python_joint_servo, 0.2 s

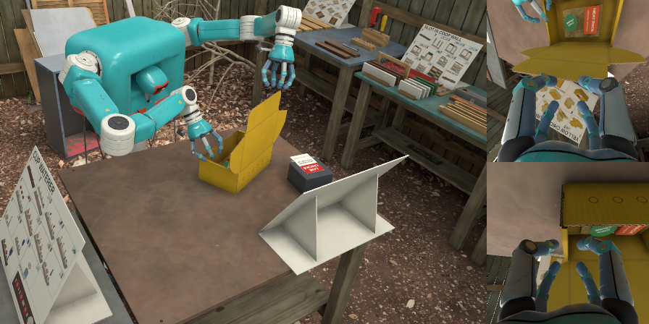R joints 71 41 -67 122 43 -95 45, 469 -110 876, 57 1 -82, 58 70 41, 41, tips 0 -27 123, 27 0 123, 0 27 123, -26 0 123. L joints 102 32 -53 52 97 -95 -1, 592 69 1115, 12 -36 -93, -65 67 -35, 47, tips 0 30 124, 30 0 123, 0 -30 123, -31 0 123. Torso joints 373. Base. Camera 1151 -1198 1706, -38 74 -55, 86 51 9
right.servo_j([1.239, 0.712, -1.173, 2.129, 0.753, -1.660, 0.793])
right.gripper.move(0.041)
right.move_thumb(0.000, -0.027, 0.123)
right.move_index(0.027, 0.000, 0.123)
right.move_middle(0.000, 0.027, 0.123)
right.move_ring(-0.026, 0.000, 0.123)
left.servo_j([1.787, 0.550, -0.926, 0.904, 1.687, -1.662, -0.026])
left.gripper.move(0.047)
left.move_thumb(0.000, 0.030, 0.124)
left.move_index(0.030, 0.000, 0.123)
left.move_middle(0.000, -0.030, 0.123)
left.move_ring(-0.031, 0.000, 0.123)
torso.move(0.373)
base.move(0.000, 0.000, 0.000)

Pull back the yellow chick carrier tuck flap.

right.servo_j([1.239, 0.713, -1.172, 2.129, 0.755, -1.659, 0.792])
right.gripper.move(0.043)
right.move_thumb(0.000, -0.029, 0.123)
right.move_index(0.028, 0.000, 0.123)
right.move_middle(0.000, 0.028, 0.123)
right.move_ring(-0.028, 0.000, 0.123)
left.servo_j([1.785, 0.554, -0.926, 0.912, 1.684, -1.658, -0.020])
left.move_middle(0.000, -0.031, 0.123)
left.move_ring(-0.031, 0.000, 0.124)
